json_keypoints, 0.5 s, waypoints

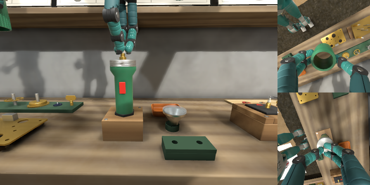R 442 33 185, -1 1 -100, 97 -24 -1, 0, tips 0 -8 145, 12 8 146, -12 7 146. L 402 239 248, 0 0 -100, 52 85 0, 51, tips 0 34 145, 12 -33 147, -12 -33 147. Base. Head 0 14. Camera 188 0 155, 97 0 -24, 0 -100 0
{"right": {"points": [443.2, 31.0, 305.5, 432.7, 35.1, 185.6, 452.1, 30.3, 185.4], "thumb": [0.0, -7.8, 144.6], "index": [11.5, 8.2, 146.0], "middle": [-11.5, 6.9, 145.6]}, "left": {"points": [401.6, 239.3, 367.6, 420.0, 269.3, 247.6, 383.0, 209.1, 247.7], "thumb": [0.0, 34.4, 145.5], "index": [11.5, -33.5, 146.5], "middle": [-11.5, -33.2, 146.7]}, "base": [0.0, 0.0, 0.000], "head": [-0.001, 0.244]}

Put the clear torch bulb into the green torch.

{"right": {"points": [445.4, 34.7, 310.6, 443.5, 46.2, 190.7, 447.5, 26.6, 190.5], "thumb": [0.0, -2.7, 142.2], "index": [11.5, 3.7, 144.3], "middle": [-11.5, 2.2, 143.5]}, "left": {"points": [401.6, 239.1, 367.7, 416.0, 262.6, 247.7, 387.0, 215.3, 247.8], "thumb": [0.0, 12.1, 140.1], "index": [11.5, -15.4, 142.5], "middle": [-11.5, -16.0, 143.2]}, "base": [-0.2, 0.1, 0.000]}
